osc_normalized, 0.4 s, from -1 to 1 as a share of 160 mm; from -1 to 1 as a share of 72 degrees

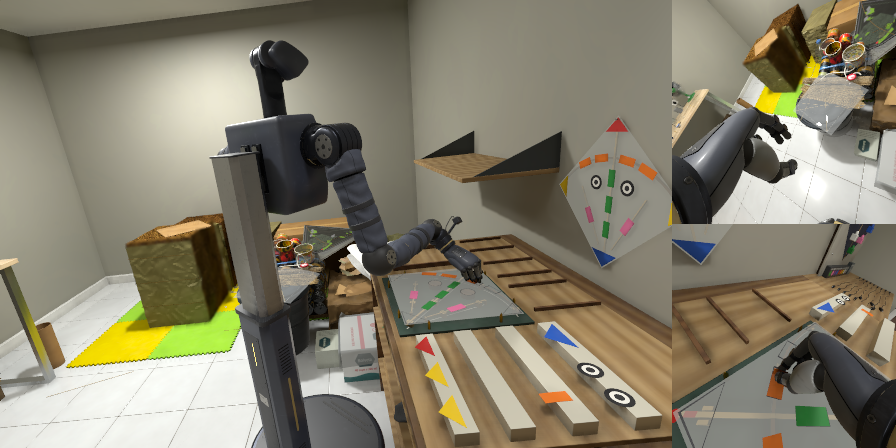R 440 -443 893, 32 -18 -93, -32 -94 7, 0, tips 15 42 124, 16 55 126, 6 44 71, -10 41 64, -21 39 57. L 400 441 1109, 0 0 -100, 0 -100 0, 33, tips 15 -23 125, 24 -71 126, 6 -71 125, -10 -40 66, -21 -39 59. Base. Camera -591 -859 1427, 67 69 -27, 69 -72 -11

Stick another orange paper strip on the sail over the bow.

[-0.021, -0.047, 0.000, 0.000, 0.000, 0.000, 1.00, 0.000, -0.040, 0.000, -0.003, 0.041, 0.004, 0.000, 0.000, 0.000, 0.000, 0.000, 0.000, 0.000, 0.000, 0.000, 0.000, 0.000, 0.000, 0.000, 0.000, 0.000, 0.32, 0.000, 0.000, 0.000, 0.000, 0.000, 0.000, 0.000, 0.000, 0.000, 0.000, 0.000, 0.000, 0.000, 0.000, 0.000, 0.000, 0.000, 0.000]
